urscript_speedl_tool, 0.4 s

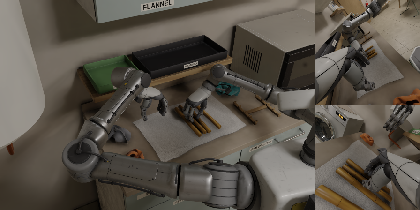R 167 954 1157, -8 100 -4, -85 -9 -51, 21, tips 16 34 133, 24 72 135, 6 71 135, -12 71 131. L -20 813 1003, 0 100 0, -85 0 -53, 60, tips 12 -13 134, 25 -89 135, 6 -89 135, -11 -89 131. Base. Camera 996, 0 61 80, 100 1 0

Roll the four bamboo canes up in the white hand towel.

speedl(in_tool([0.000, -0.002, -0.045, 0.00, 0.00, 0.00]), a=5) # right
rq_move(188) # right
set_thumb([-0.003, -0.013, 0.002]) # right
set_index([0.000, 0.000, 0.000]) # right
set_middle([0.000, 0.000, 0.000]) # right
set_ring([0.000, 0.005, -0.001]) # right
speedl(in_tool([0.000, 0.000, 0.000, 0.00, 0.00, 0.00]), a=5) # left
rq_move(108) # left
set_thumb([0.000, 0.000, 0.000]) # left
set_index([0.000, 0.000, 0.000]) # left
set_middle([0.000, 0.000, 0.000]) # left
set_ring([0.000, 0.000, 0.000]) # left
set_base([0.000, 0.000, 0.000])
